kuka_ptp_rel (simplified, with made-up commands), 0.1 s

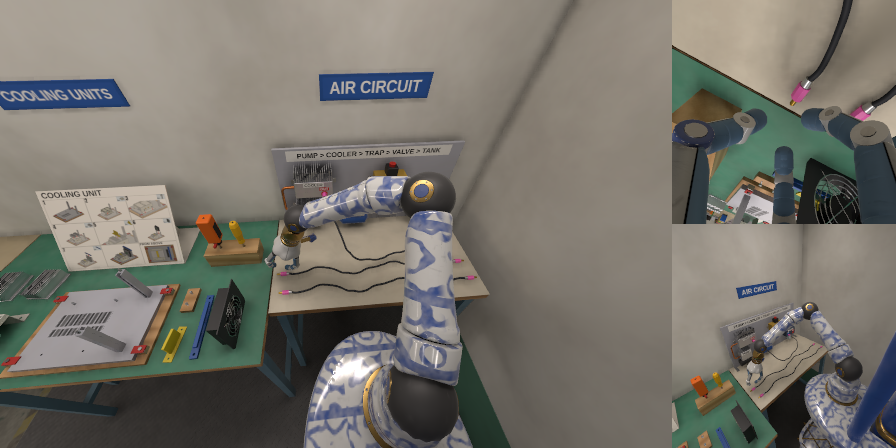R joints 19 52 65 109 -57 37 -105, 481 292 81, 12 34 -93, -99 7 -10, 35, tips 0 -25 146, 22 13 147, -22 13 146. Torso joints 560. Base. Camera 20 144 736, 69 -6 -72, -9 -100 0

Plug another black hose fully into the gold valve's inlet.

PTP_REL {A1 -0.58, A2 0.18, A3 -0.43, A4 -0.12, A5 -0.20, A6 0.11, A7 0.08}
GRIP(35.4)
